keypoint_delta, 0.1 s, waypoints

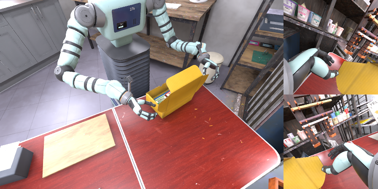R 31 479 334, 94 34 6, 7 0 -100, 34, tips 13 16 105, 17 63 105, 4 63 105. L 335 481 538, -41 34 -84, -90 0 44, 24, tips 12 -21 104, 18 -58 105, 3 -57 105. Base. Camera 636, -3 75 66, 100 5 0

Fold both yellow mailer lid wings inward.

R525500516500499504501499495t500501500m500500500 L475499482505502500496502503t500500500i500500500m500500500 B500500500
